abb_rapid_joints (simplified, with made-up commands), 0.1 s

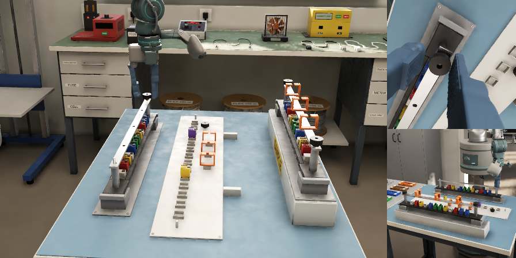R joints -42 55 97 -1 27 111, 459 381 110, 2 0 -100, 92 38 1, 32. Torso joints 411. Base. Camera 874 -800 504, -22 90 -38, 97 24 1
MoveAbsJ [-41.9,55.1,96.9,-1.3,27.2,110.6], v10, fine, tool0;
g_MoveTo 32.4;
Set_torso [410.5];
Set_base [0.0,0.0,0.0];

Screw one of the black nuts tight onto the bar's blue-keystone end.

MoveAbsJ [-42.2,54.7,97.8,0.5,25.4,79.3], v80, fine, tool0;
Set_base [0.0,-0.1,0.0];
